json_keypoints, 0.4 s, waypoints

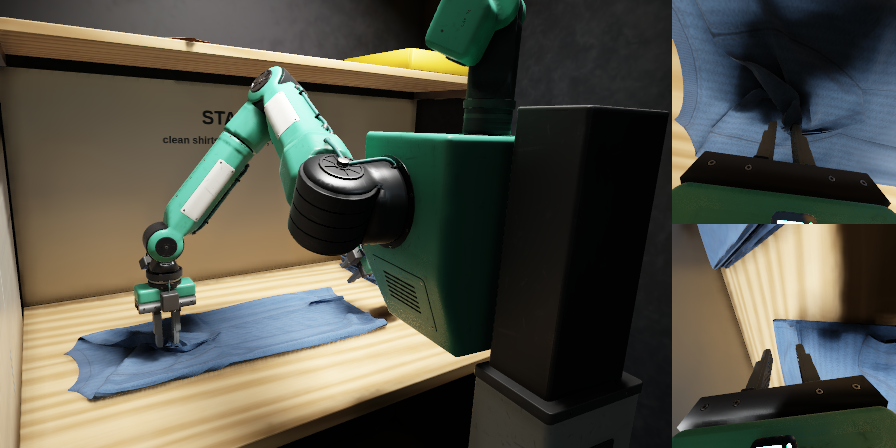R 561 -48 105, 70 8 -71, -70 -9 -71, 35. L 455 434 46, 1 0 -100, 12 -99 0, 21. Base. Camera -488 525 493, 87 -44 -21, -44 -90 4
{"right": {"points": [476.4, -57.5, 190.1, 579.8, -45.3, 124.5, 541.5, -49.9, 86.0]}, "left": {"points": [454.3, 433.8, 166.2, 457.6, 413.3, 46.3, 452.8, 454.3, 46.2]}, "base": [0.0, 0.0, 0.000]}

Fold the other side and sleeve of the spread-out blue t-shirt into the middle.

{"right": {"points": [476.5, -57.2, 189.9, 580.0, -45.2, 124.4, 541.7, -49.8, 85.8]}, "left": {"points": [454.8, 433.6, 166.0, 457.5, 417.0, 46.1, 453.6, 450.2, 46.0]}}
